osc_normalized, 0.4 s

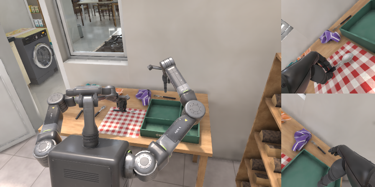R 701 -250 971, 0 0 -100, 100 0 0, 96, tips 15 -12 123, 21 106 124, 4 106 125, -13 107 122, -28 104 102. L 626 35 813, 0 0 -100, -99 14 0, 9, tips 15 -33 124, 21 -57 126, 4 -57 125, -13 -52 121, -28 -53 109. Base. Camera -382 -347 1605, 82 21 -53, 20 -98 -6

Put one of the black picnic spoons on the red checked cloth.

[0.000, 0.000, 0.000, 0.000, 0.000, 0.000, -1.00, 0.000, 0.000, 0.000, 0.000, 0.000, 0.000, 0.000, 0.000, 0.000, 0.000, 0.000, 0.000, 0.000, 0.000, 0.000, 0.008, 0.010, -0.044, 0.000, 0.000, 0.000, 1.00, 0.000, 0.000, 0.000, 0.000, 0.000, 0.000, 0.000, 0.000, 0.000, 0.000, 0.000, 0.000, 0.000, 0.000, 0.000, 0.000, 0.000, 0.000]
